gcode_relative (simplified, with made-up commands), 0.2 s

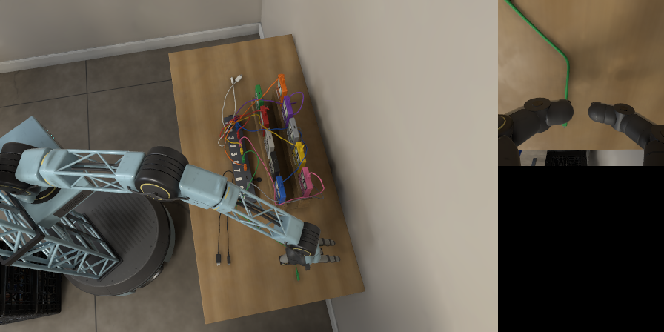R 543 -783 48, -1 -14 -99, 85 -53 6, 15, tips 0 -21 158, 30 125 157, 0 18 160, -30 124 157. Base. Camera 302 -760 1420, 24 26 -94, 72 -69 0

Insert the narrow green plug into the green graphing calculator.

G91 G1 X-30.1 Y-19.3 Z-0.3 A0.1 B0.0 C-2.2 S15.7
M100 (base) 0.0 0.0 2.2
